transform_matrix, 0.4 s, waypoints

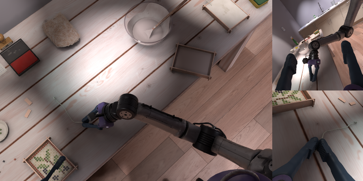R 617 24 793, 45 64 -63, 82 -58 0, 0. L 446 158 1023, -1 -100 -7, -96 3 -29, 100. Camera 254 76 1929, 27 -23 -93, -67 -74 -2
right matrix: 0.367 0.817 0.445 0.617 0.514 -0.577 0.635 0.024 0.776 -0.004 -0.631 0.793; gripper: 0.000
left matrix: -0.296 -0.955 -0.008 0.446 -0.064 0.029 -0.998 0.158 0.953 -0.295 -0.070 1.023; gripper: 0.100

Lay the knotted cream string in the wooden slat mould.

right matrix: 0.365 0.817 0.447 0.713 0.513 -0.577 0.636 0.035 0.777 -0.003 -0.629 0.902; gripper: 0.001
